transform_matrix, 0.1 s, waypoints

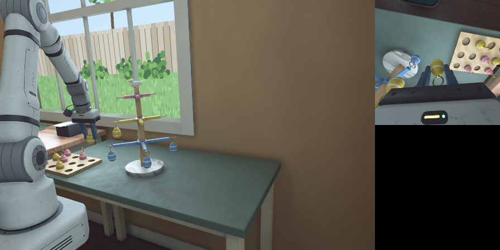R 489 234 181, 16 4 -99, -23 97 0, 34. Camera -278 -691 487, 84 48 -24, 48 -88 -5
matrix: -0.959 -0.231 0.162 0.489 -0.227 0.973 0.043 0.234 -0.167 0.004 -0.986 0.181; gripper: 0.034

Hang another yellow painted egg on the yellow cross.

matrix: -0.888 -0.443 0.127 0.482 -0.438 0.897 0.064 0.152 -0.143 0.001 -0.990 0.223; gripper: 0.028
